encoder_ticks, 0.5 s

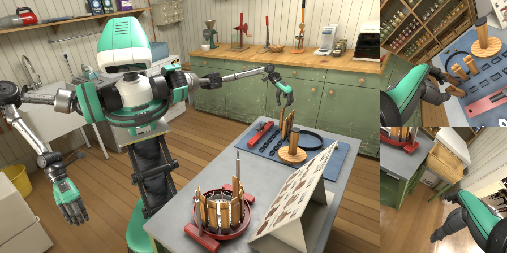R joints 25 116 -48 135 -118 20 -141, 367 -345 137, 0 -1 -100, 96 26 0, 96, tips 15 -12 123, 21 105 125, 4 106 125, -12 107 122, -28 104 102. L joints 133 123 -100 65 84 -70 -35, 185 804 186, 1 -1 -100, -90 -43 0, 25, tips 15 -27 125, 24 -66 125, 7 -67 126, -10 -40 66, -21 -39 59. Torso joints 257. Base. Camera 1110 -140 808, -81 30 -50, 41 91 -10
2328,3371,1504,3584,701,2270,440,96,15,-12,123,21,105,125,4,106,125,-12,107,122,-28,104,102,3560,3443,914,2783,3007,1250,1651,25,15,-27,125,24,-66,125,7,-67,126,-10,-40,66,-21,-39,59,257,0,0,2048

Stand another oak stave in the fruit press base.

2328,3371,1504,3584,701,2270,440,96,15,-12,123,21,105,125,4,106,125,-13,107,122,-28,104,102,3565,3448,897,2782,3006,1265,1646,25,15,-27,125,23,-66,125,7,-67,126,-10,-40,66,-21,-39,59,257,0,0,2048
